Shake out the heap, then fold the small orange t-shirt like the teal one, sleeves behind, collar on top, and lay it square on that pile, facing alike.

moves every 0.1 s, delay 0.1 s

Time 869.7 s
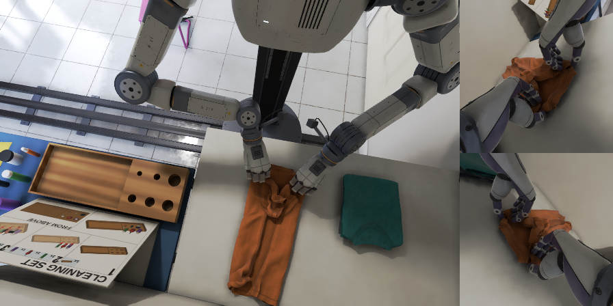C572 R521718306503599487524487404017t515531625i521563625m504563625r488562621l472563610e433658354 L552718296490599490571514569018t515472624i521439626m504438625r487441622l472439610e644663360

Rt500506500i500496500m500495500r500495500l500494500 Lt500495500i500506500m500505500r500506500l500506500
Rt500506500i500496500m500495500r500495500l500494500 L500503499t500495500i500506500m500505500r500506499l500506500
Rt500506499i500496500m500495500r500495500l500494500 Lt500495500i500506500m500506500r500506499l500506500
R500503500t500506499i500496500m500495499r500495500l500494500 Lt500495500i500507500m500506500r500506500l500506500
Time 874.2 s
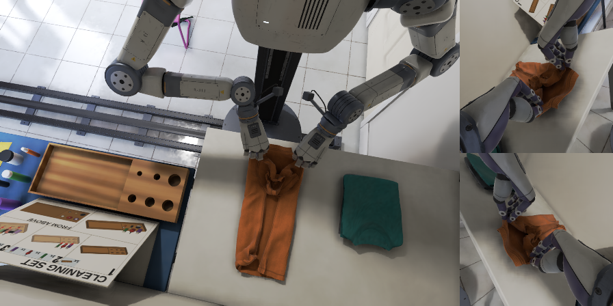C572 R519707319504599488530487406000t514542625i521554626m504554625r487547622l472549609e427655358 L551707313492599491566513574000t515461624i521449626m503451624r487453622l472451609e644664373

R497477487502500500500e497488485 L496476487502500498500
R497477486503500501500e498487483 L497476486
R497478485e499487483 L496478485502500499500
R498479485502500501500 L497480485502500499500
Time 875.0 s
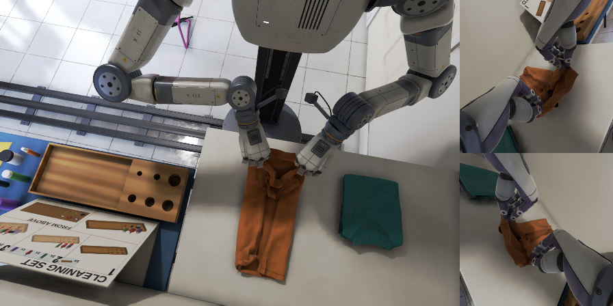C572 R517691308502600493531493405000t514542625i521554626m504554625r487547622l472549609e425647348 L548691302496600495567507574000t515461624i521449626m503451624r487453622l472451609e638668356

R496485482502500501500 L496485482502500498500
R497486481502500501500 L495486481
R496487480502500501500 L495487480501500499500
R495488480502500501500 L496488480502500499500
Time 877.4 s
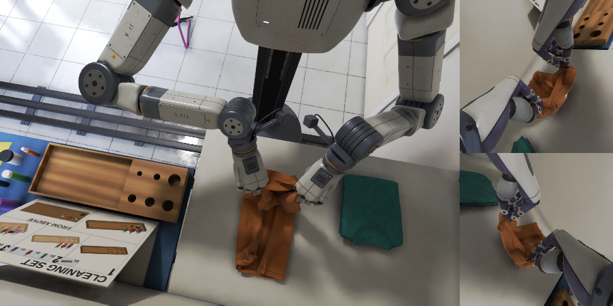C572 R513679289500600500531500405000t514542625i521554626m504554625r487547622l472549609e425636338 L544679283500600500567500574000t515461624i521449626m503452624r487453622l472451609e626667334

R496499482 L496498482501500499500
R496499478502500501500 L495499478502500499500
R495499474502500501500 L495499475502500499500
R495499474502500501500 L495499474502500499500
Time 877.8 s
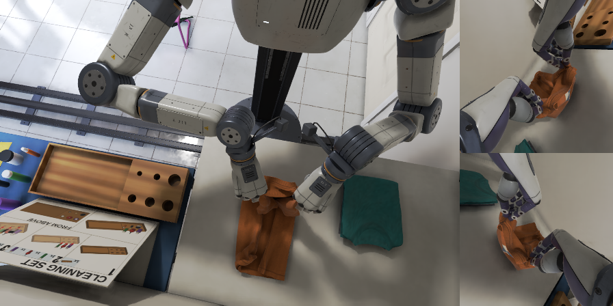C572 R511679282499600502531503405000t514542625i521554626m504554625r487547622l472549609e427634336 L542679276502600502567497574000t515461624i521449626m503452624r487453622l472451609e622666328

R495499473502500500500 L494499473501500499500
R495499474502500500500e505491490 L494499473501500498500
R495500474502500501500 L494500474502500498500
R495500475502500501500 L495500474
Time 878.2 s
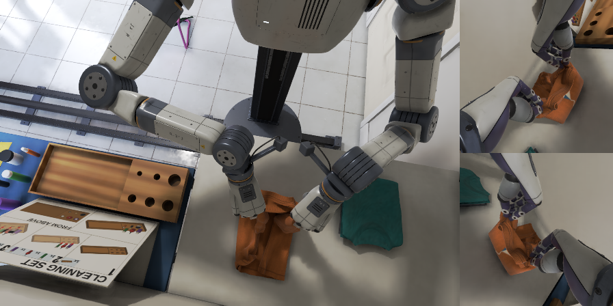C572 R509678272499600505531506405000t514542625i521554626m504554625r487547622l472549609e429631332 L540678265504600504567494574000t515461624i521449626m503452624r487453622l472451609e616663321

R496503475502500501500 L496503475502499499500
R495506475502500501500 L495505476501500498500
R496510476502500501500 L495510476502500498500
R495512476502500501500 L495513476502500498500
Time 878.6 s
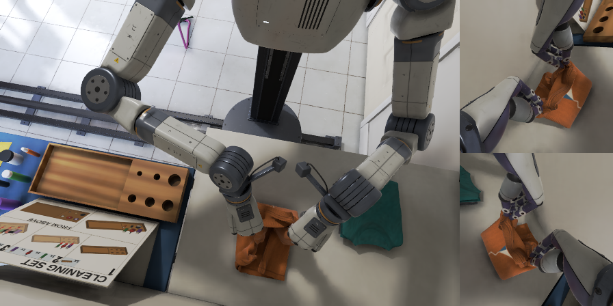C572 R508680262497600509531509405000t514542625i521554626m504554625r487547622l472549609e433630328 L538680256506600507567490574000t515461624i521449626m503452624r487453622l472451609e611661315

R495516477503500501500 L495516476502500498500
R495518476503500501500 L496518477501500498500
R496519478 L496519478501500498500
R496519478502501501500 L496519479502500498500
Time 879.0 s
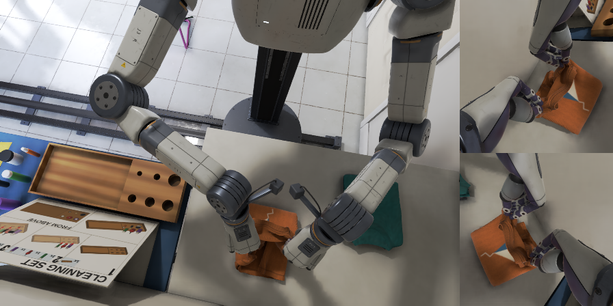C572 R506686253496599513531514406000t514542625i521554626m504554625r487547622l472549609e438631325 L537686247509599510566486574000t515461624i521449626m503452624r487453622l472451609e606659311

R496519480503501501500 L495518479
R497518480503500501500 L496518480502500498500
R497518480502500501500 L496519480
R497519481502500501500 L496519481502499498500
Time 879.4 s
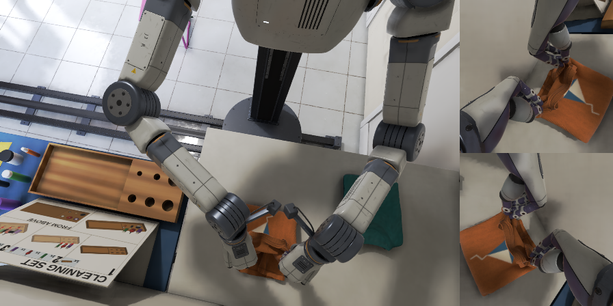C572 R504694245495598517531518406000t514542625i521554626m504554625r487547622l472549609e446633321 L535694239512598514566482573000t515461624i521449626m503452624r487453622l472451609e600657307

R496520482502500501500 L496520482502500498500
R496521482502500501500 L497520483502500498500
R497520483502500501500 L497520484501500498500
R498519485502500501500 L497519485501500498500
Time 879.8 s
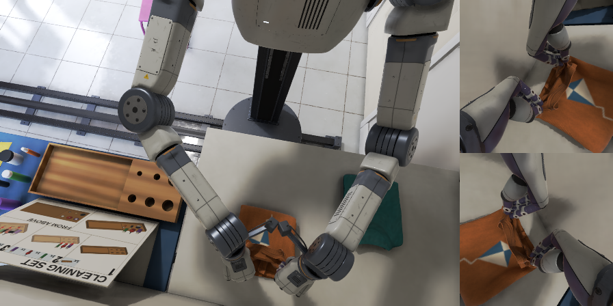C572 R503702238494598520530521407000t514542625i521554626m504554625r487547622l472549609e455634318 L534702232514598517565478572000t515461624i521449626m503452624r487453622l472451609e593654304

R499516488502500501500 L497516488
R498512492 L499512492501500499500
R499507496 L500506496
L500502499
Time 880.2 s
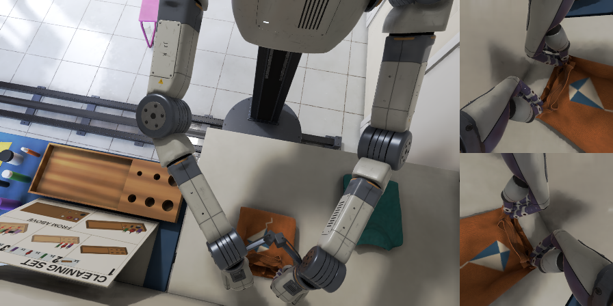C572 R502707234493597523530524408000t514542625i521554626m504554625r487547622l472549609e462635317 L533708227516597519565475572000t515461624i521449626m503452624r487453622l472451609e588651302

R501500500500500500500 L499500500
hold
hold
hold
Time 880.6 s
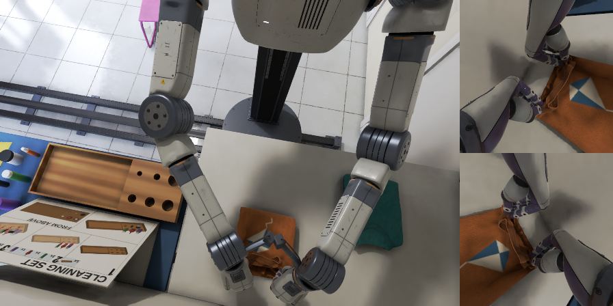C572 R502708234493597523530524408000t514542625i521554626m504554625r487547622l472549609e462635316 L533708227516597518565476572000t515461624i521449626m503452624r487453622l472451609e588651302

hold
R499503498 L500503498
R499506496 L499506496
R500509494 L499508494
R500508494 L499508494
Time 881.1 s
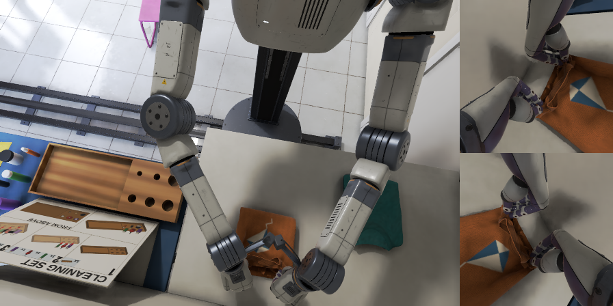C572 R502709233493597523530524408000t514542625i521554626m504554625r487547622l472549609e465635316 L533709226516597518565475572000t515461624i521449626m503452624r487453622l472451609e586650301

R500505496 L500505496499499500500
hold
hold
hold
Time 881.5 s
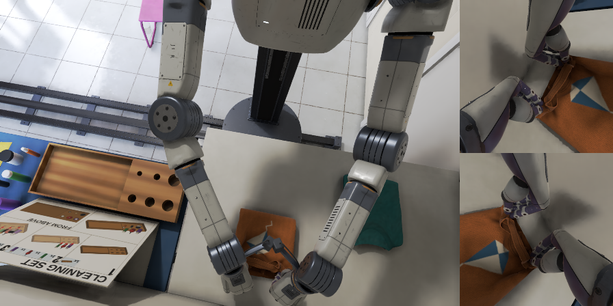C572 R502711231493597523530524408000t514542625i521554626m504554625r487547622l472549609e467635315 L532711225516597518564476573000t515461624i521449626m503452624r487453622l472451609e585650301

hold
hold
hold
Rt505532483i498480491m501492496r500502500l500502501 Lt504469484i498519491m502505497r500498500l500498501
Rt503513493i500494497m500501499r500508500l498509501 Lt502486494i499505497m501495500r500492500l499491502
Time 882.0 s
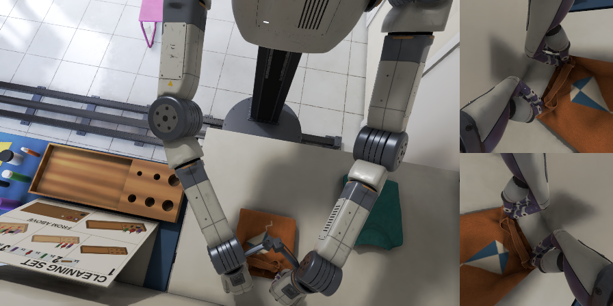C572 R502711231493597523530524408000t514542625i522554626m504554625r487548622l472549609e467635316 L532711225516597518564476573000t515461624i521449626m503451624r487453621l472451609e585650301

Rt501491499i499511500m500512500r499518501l499518501 Lt501508500i500488500m500485501r499483501l499484501
Rt500482500i499517500m500512499r500519500l500518500 Lt500516501i500488499m500481501r500482501l500482500
Rt501479501i498517499m500514500l501511500 Lt500519501i500482499m500482500r501489500l501489499
Rt500486501i499509499m500507500r501507499l501507499 Lt500512501i500489500m501491500r501492499l501493499
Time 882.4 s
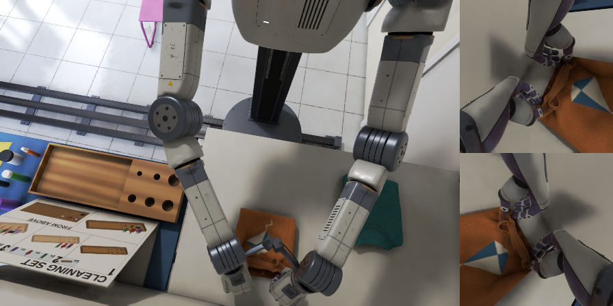C572 R502711231493597523530524408024t515528624i522568626m504567625r487567622l471568610e467635316 L532711225516597518564476573023t515472624i521436625m504433625r487435622l472433610e585650301

Rt500495500i499502499l501504499 Lt500504500i500495500m500498500l501495499
Ri500498500m500499500
Rt500501500 Lt500499500
hold
Rt500501500r500497500l500497500
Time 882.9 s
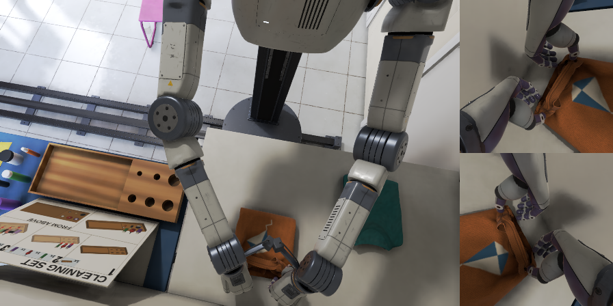C572 R502711231493597523530524408030t515524624i521569625m504569625r488570621l472572609e467635316 L532711225516597518564476573030t515476625i521431625m504431625r487431621l472428609e585650301

Rt501505499i500498500r500495500l500495500
Rt501508499i500497500m500499500
Rt500506499
Rr500498500l500498500
Rt499500500m500498500r500498500l500498500
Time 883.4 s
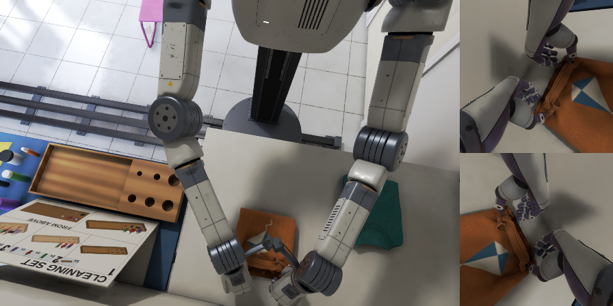C572 R502711231493597523530524408021t515531623i521566625m504568625r488564621l472566609e467635316 L532711225516597518564476573030t515476625i521431625m504431625r487431621l472428609e585650301

Rt500498501m500499500l500498500
hold
Rm500499500r500499500l500498500
hold
Rr500499500
Rr500499500
hold
R499500498497500500500 L499500498498501502500
R498500495494500498500 L499500495495501504500
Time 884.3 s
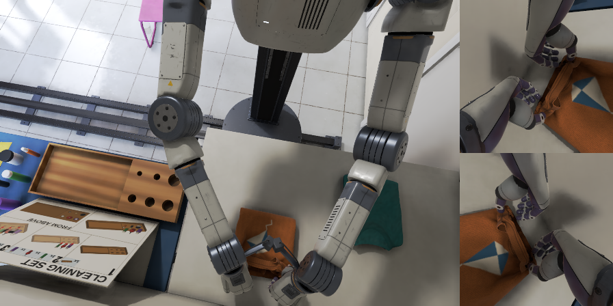C572 R502711231493597522530523407022t515529624i521566625m504566625r488561621l472563609e467635316 L532711225515597517565477573030t515476625i521431625m504431625r487431621l472428609e586650301

R497500493490500497500e482503505 L499499492492500507500
R496499490486500496500t500496500i500503500m500503500r500508500l500508500e479505508 L499498489489500510500
R496498489483499494500e477508511 L500498488487500512500
R496499488481499493500t500496500e479512513 L499499487486500513500
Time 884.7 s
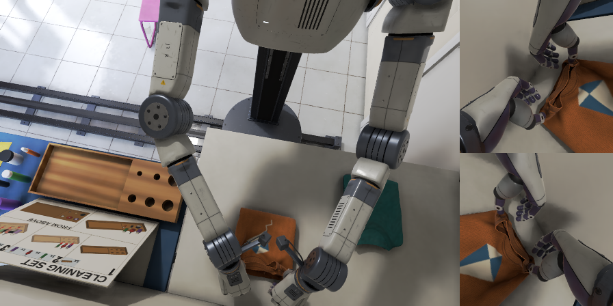C572 R501710227498600505531505405027t515526624i521568625m504568625r488567621l472569609e459637319 L531710220503600504567495574030t515476625i521431625m504431625r487430621l472428609e590654305

R496500489481500493500 L499500488485500513500
R496499490483500494500 L499499489486500513500
R496495494487500496500 L501494493489500510500
R497489497491500497500 L502489496493500506500
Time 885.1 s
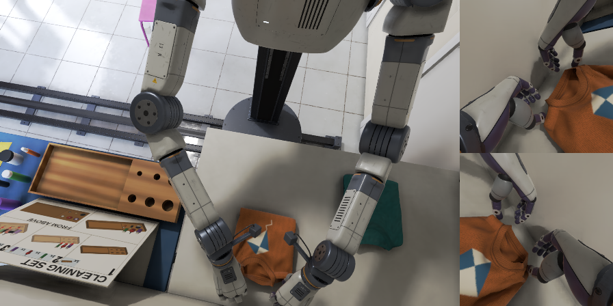C572 R499709222506598482531481407030t515524624i521569625m504569625r488569621l472571609e453642323 L531709216487598486566519573030t515476625i521431625m504431625r487430621l472428609e594659309

R498485500 L502485499497500503500
R498483501498500499500 L502483500499500502500
R498484502 L503484501
R498485504 L504486503500500500500
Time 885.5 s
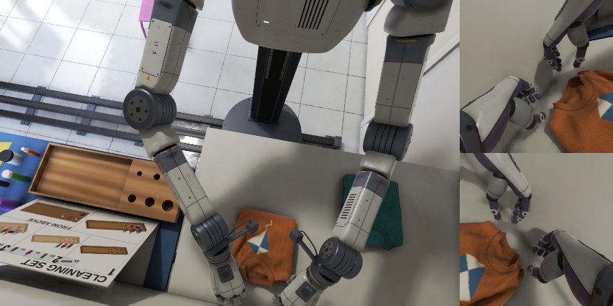C572 R499703222507597478531476408030t515524624i521569625m504569625r488569621l472571609e449642325 L531703215484597483565524572030t515476625i521431625m504431625r487430621l472428609e597660310

R499486506501500501500 L504487506501500499500
R500487509502500501500 L504488508502500498500
R500488511503500501500 L504489510502500498500
R500490511504500501500 L504490511502500497500
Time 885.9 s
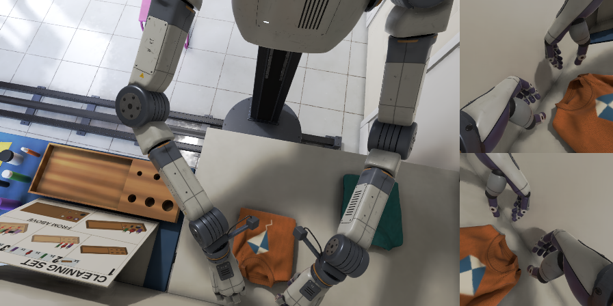C572 R498698226506598480531479407030t515524624i521569625m504569625r488569621l472571609e445641327 L533698218486598484565521573030t515476625i521431625m504431625r487430621l472428609e600660311

R501492510504500501500 L503492510503500498500
R500495508503500501500 L502494507503500498500
R500498505 L502497504
R500499502501500500500
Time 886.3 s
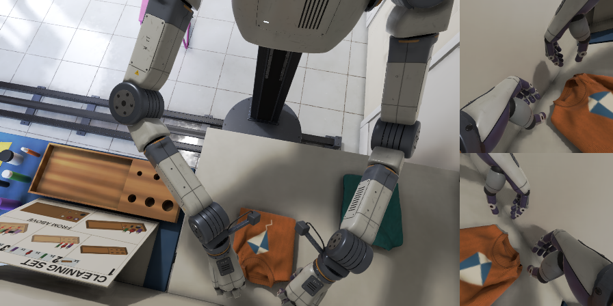C572 R498696229505598483531483407030t515524624i521569625m504569625r488569621l472571609e442639327 L534696221489599487566517573030t515476625i521431625m504431625r487430621l472428609e602660312

hold
hold
hold
R502503500501499500500t500492500i500508500m500508500r500508500l501508500 L499503501501501499500t500508500i500492500m500492500r500492500l500493500
R504506501502499501500 L497506502502502498500
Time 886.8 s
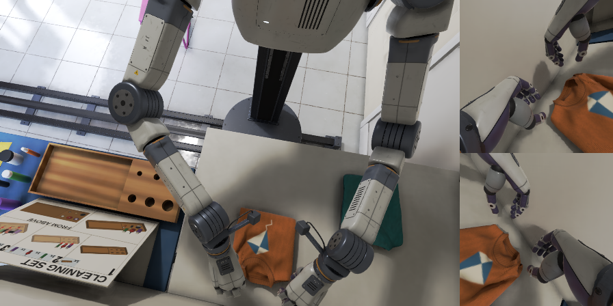C572 R499696229505599484531483406032t515523624i521570625m504571625r488571621l472573609e442639327 L534696222489599488566517573033t515477625i521429625m504429625r487429621l472426609e602660311

R506510502504498501500 L496511504503503497500l500494500
R506513503504498501500l500503500 L496514505503503497500
R506516503504497501500e507498495 L496517506503502497500
R506518504504497502500 L495517506503502497500
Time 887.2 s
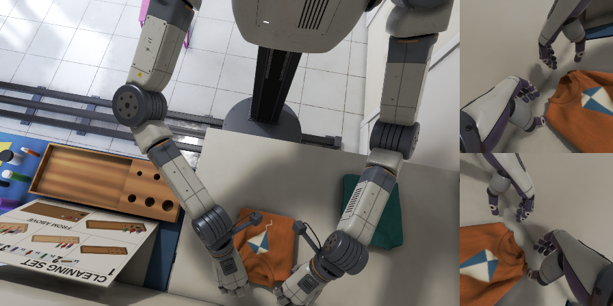C572 R501701230504599490534489407045t515517624i521577625m504577625r488577621l473580609e445639325 L533701224492599492569511571046t515484625i521423625m504423625r487423621l472421609e600660311

R505518503504498502500 L497518505503502497500
R503519502503499501500 L498518503
R502519502502500500500 L500519502502500499500
R501518501501500500500 L500519502501500499500
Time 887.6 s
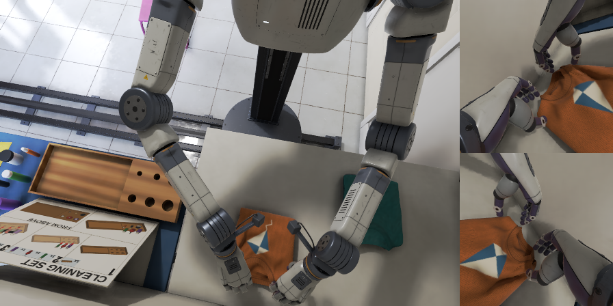C572 R502708231503600494536493407045t515517624i521577625m504577625r488577621l473580609e449641324 L532708225495600495571507571046t515484625i521423625m504423625r487423621l472421609e598660311

R500518501501500501500 L500518501501500499500
R500517501 L500517501
R500514501 L500514500
R499511500 L500511500
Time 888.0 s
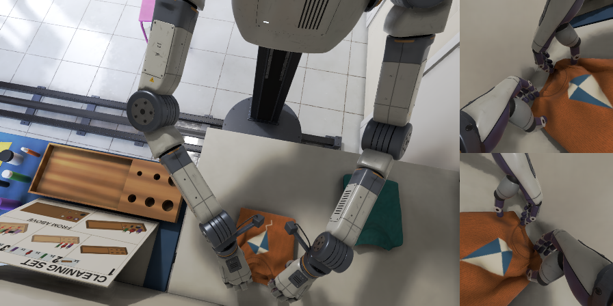C572 R502715232502600495536495407045t515517624i521577625m504577625r488577621l473580609e452643324 L532715226496600496571505571046t515484625i521423625m504423625r487423621l472421609e596661311

R500506500
hold
hold
hold
L500501500
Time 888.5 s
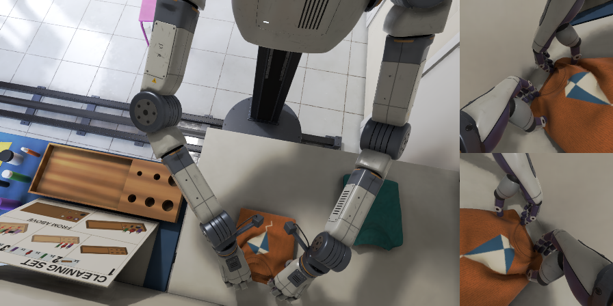C572 R502716232502600495536494407045t515517624i521577625m504577625r488577621l473580609e453644325 L532716226496600496571505571046t515484625i521423625m504423625r487423621l472421609e596661311

R500501500
R500502500 L500502500
R500503500 L500503500
R500504500 L500504500
R500504499 L500504500
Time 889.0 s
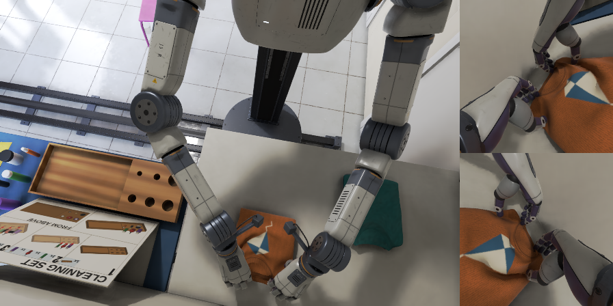C572 R502717232502600495536494407045t515517624i521577625m504577625r488577621l473580609e453644325 L532717226496600496571505571046t515484624i521423625m504423625r487423621l472421609e596661312

R500504499 L500504500
L500504499
Rt500500501 L500504499
R499504500
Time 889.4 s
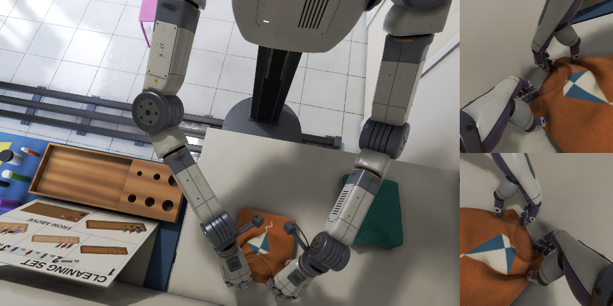C572 R502717232502600495536494407046t515516624i521577625m504577625r488577621l473580609e454644324 L532718226496600496571505571046t515484624i521423625m504423625r487423621l472421609e595661311

hold
L500504500
hold
hold
Rt501499500
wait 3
Rt500505500i500495500m500496500r500495500l500494500 Lt500495500i500505500m500505500r500505500l500506500
hold
Rm500496500l500494500 L500505500t500495500m500505500l500506500
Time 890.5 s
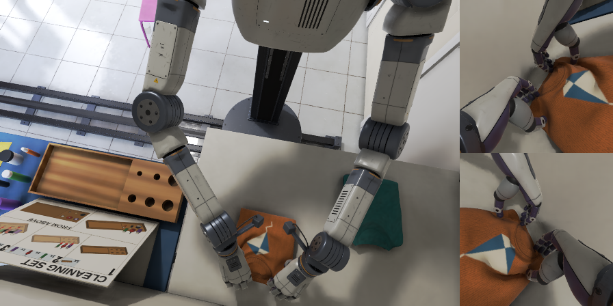C572 R502717232502600495536495407043t515517625i521575625m504575625r488575621l473577609e454644324 L532718226496600496571505571043t515483624i521425625m504425625r487425621l472424609e595661311

Rt500505500i500495500m500496500r500495500l500494500 Lt500495500i500505500m500505500r500505500l500506500
Rt500505500m500496500l500495500 Lm500505500l500506500
Rt500505500i500495500m500496500r500496500l500495500 Lt501500500i500505500m500505500r500504500l500505500
Rt500506500i500495500m500496500r500496500l500495500 Li500505500m500505500r500504500l500505500
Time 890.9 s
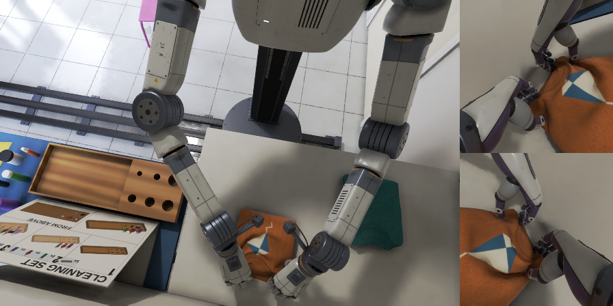C572 R502717232502600495536495407034t515521625i521570625m504570625r488569621l472570609e454644324 L532718226496600496571505571034t514480625i521430625m504431625r487431621l472431609e595661311

R499505500t500506499i500495500m500496500r500496500l500495500 Li500505500m500505500r500504500l500505500
Rt500507499i500495500m500496500r500496500l500495500 Li500505500m500505500r500504500l500505500
Rt500506500i500494500m500496501r500496500l500495500 Li500506500m500505500r500504500l500505500
R499504499i500494500m500495500r500496500l500495500 Li500506500m500506500r500504500l500505500
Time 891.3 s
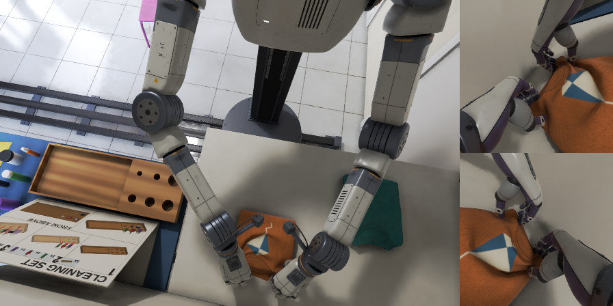C572 R503717232502600495536494407025t515525624i521566626m504566625r488565621l472564609e454644324 L532718226496600496571505571031t514481624i521434626m504436626r487435621l472437609e595661311

Rt500505500i500493499m500495500r500496500l500495500 Li500507500m500506500r500504500l501505500
R499505499t500507499i500492499m500494499r500496500l500495500 Li500507499m500506499r500504500l501505500
Rt500508499i500492499m500495500r500496500l500495500 Li500508499m500506499r500504500l500505500
Rt500503500m500495500r500495500l500495500 Li500508499m500506499r500505500l500505500
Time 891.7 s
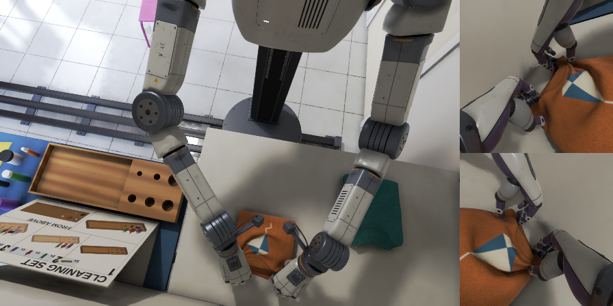C572 R503717232502600495536494407018t515528625i521561626m504560625r488560621l472558609e454644324 L532718226496600496571506571025t514481624i522440626m504442626r487440621l473443609e595661311

Ri499498499m500495500r500495500l500495500 Lm500505500r500505500l500505500
Rm500494499r500495500l501495500 L501506499i499507499m500505500r500505500l500505500
R498505500501500500500m500493499r500495500l501495500 Li499507499m500506500r500505500l500504500
Rm500493499r500495500 L502505500i499507499m501506500r500505500
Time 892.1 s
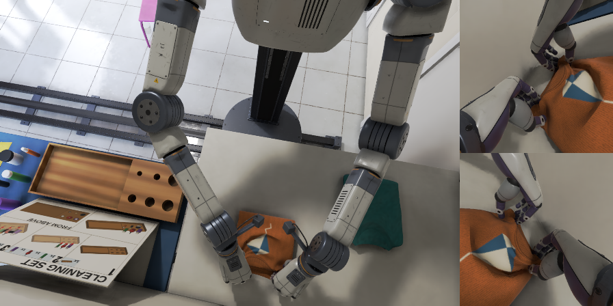C572 R503717232502600495536494407015t515528625i521561626m504556626r488554622l472552609e454644324 L531718225496600496571506571020t515482624i521445626m503447626r487446621l472449609e595661311

Rm500493499r500495500 Li500507498m501505499r500505500
Rm500493499r500495500 L502506500t501481497i499509496m501505497r500505500
Rt501512498i500495499m500496498r500499500l500502500 L502506500t503467491i498515493m501508495
Rt502526492i500487496m501493496 Lt504458485i498519491m501510494
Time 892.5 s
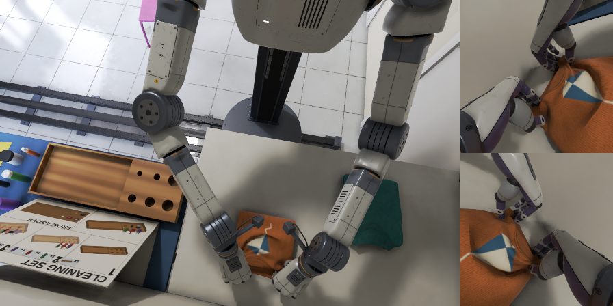C572 R503717232502600495536495407013t515528625i521561626m504552627r488548622l473549609e454644324 L532718226496600496571506571010t515476624i521451625m504452625r487452622l472451609e595661311

Rt504538484i499481492m501489493r500501500 Lt504465486i499519492m501511495
Rt504538482i499479491m501487493r500499500l499500500
Rl500499500 Lt504466485i499521489
R498505501 Lt504464484i498519490
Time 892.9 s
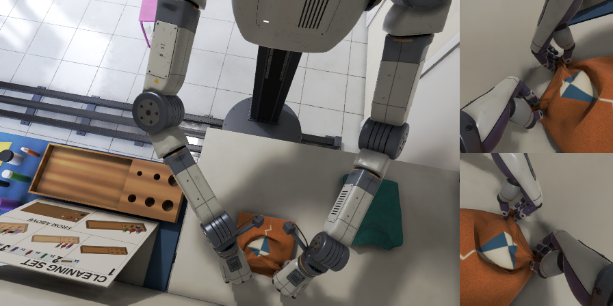C572 R503717232502600495536495407004t516537624i522558625m501552626r488549622l472551609e454644324 L532718225496600496571506571002t516470624i521453624m502454625r487453622l472451609e595661311

Rt504534483i497480492m504487494r500498500l500499500 L502505501
Rm504486494l500499500
Ri495479492
R499505501t501535483 L501506501
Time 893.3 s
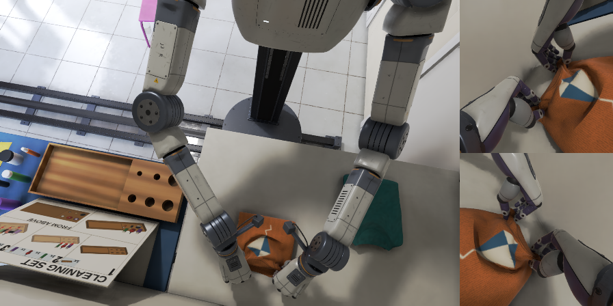C572 R503717232502600495536494407001t519537624i529557625m502550626r488547622l472549609e454644324 L532718226496600496571506571002t516469624i521452625m502453626r487453622l472451609e595661312

Rt500535482m503488493
Rt500536482m503488493
L502505501
R500505501
Ri489480491m503489494
L501506501
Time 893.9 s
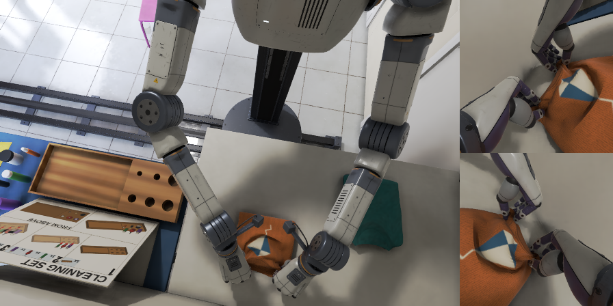C572 R503717232502600495536494407000t520538624i530556626m502548625r488546622l472549609e454644324 L532718226496600496571506571001t516469624i521452625m502453626r487453622l472451609e595661312

R499505501
Rm501488493
L502505501
hold
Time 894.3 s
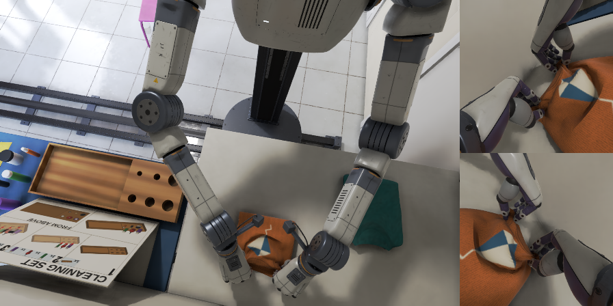C572 R503717232502600495536494407000t520538624i531556626m503549626r488546622l472549609e454644325 L532718226496600496571506571001t516469624i521452625m502453626r487453622l472451609e595661312

R499505501
Rm503489494
hold
hold
R499502501 L501502500
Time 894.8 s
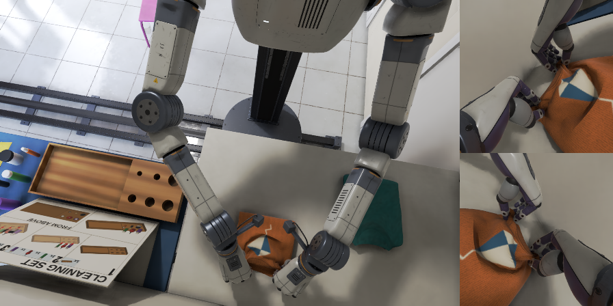C572 R503717232502600495536494407000t520538624i530556626m504548626r488546622l472549609e454644325 L532718226496600496571506571001t516469624i521452625m502453626r487453622l472451609e595661312

R499498502 L501498501
R499493502500500501500 L502492501
R499488503499500500500 L502487502
R500483503 L502483503499500500500
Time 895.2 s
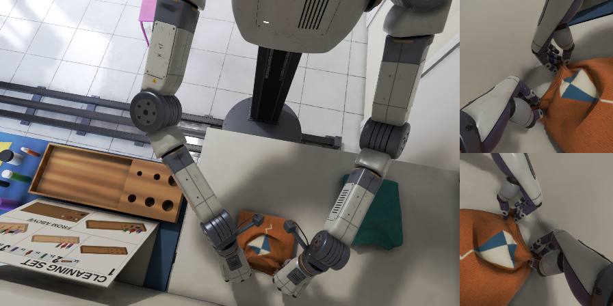C572 R503716233502600495536495407000t520538624i530556626m504548626r488546622l472549609e452644325 L532716226496600496571505571001t516469624i521452625m502453626r487453622l472451609e597662312

R499482504499500500500 L502481504t503464484
R500481505 L502481505
R500482506499500500500 L502482505500500501500
R501482507 L502483506
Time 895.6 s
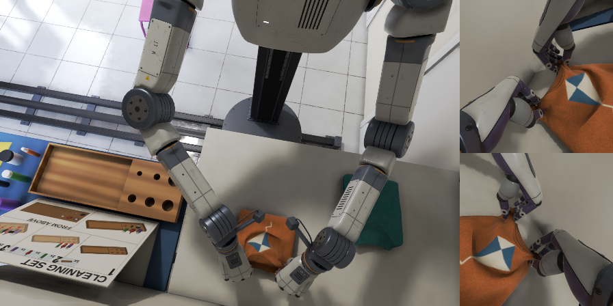C572 R503709234502600493536493407000t520538624i531557626m504548626r488546622l472549609e447642327 L533709228496600495571506571001t516469624i521452625m502453626r487453622l472451609e600662313

R501483508 L502482507
R501483509 L502481509499500500500
R501483510 L503483510
R501483510 L503485510
